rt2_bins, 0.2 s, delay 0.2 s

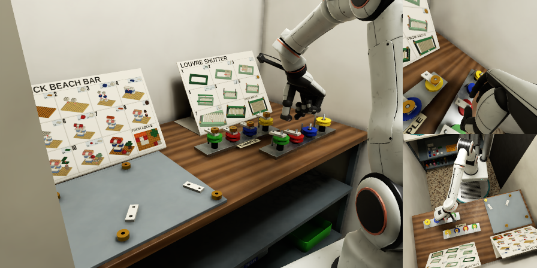R 612 -277 916, 0 12 -99, 21 -97 -12, 14, tips 24 42 155, 25 92 157, 9 61 106, -14 57 94, -30 55 85. Base. Camera -155 471 1330, 81 -41 -41, -45 -89 -1

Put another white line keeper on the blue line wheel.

0 125 142 129 127 129 157 229 128 128 128 128 128 128 128 128 128 128 128 128 128 128 128 128 128 128
